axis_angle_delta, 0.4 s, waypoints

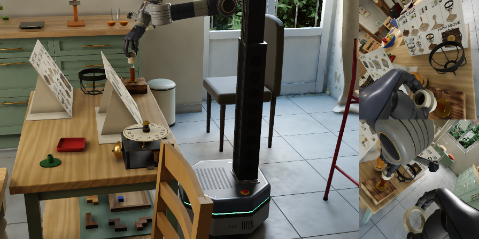R 414 -162 1092, 0 0 -100, 94 34 0, 53, tips 15 11 124, 23 79 125, 6 79 125, -10 43 56, -22 42 50. L 507 34 994, -1 0 -100, -71 -71 0, 32, tips 15 -22 124, 23 -69 125, 6 -69 124, -10 -43 55, -22 -42 51. Base. Camera 577 2427 1576, -12 -92 -36, -99 13 1

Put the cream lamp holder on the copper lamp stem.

right position: 0.0 0.1 0.0; rotation: 0.00 0.24 -0.97 0.7; gripper: 3.8; thumb: 0.1 2.2 -0.3; index: -0.1 -1.2 -0.2; middle: 0.0 -1.1 -0.2; ring: 0.0 0.0 0.0; little: 0.1 -0.1 0.0
left position: 0.0 0.0 -0.3; rotation: -0.79 -0.21 0.57 0.2; gripper: 1.8; thumb: 0.3 -2.7 -0.8; index: -0.1 1.5 -0.4; middle: 0.0 1.0 -0.3; ring: 0.0 0.0 0.0; little: 0.0 0.0 0.0
base: 0.0 0.0 0.0
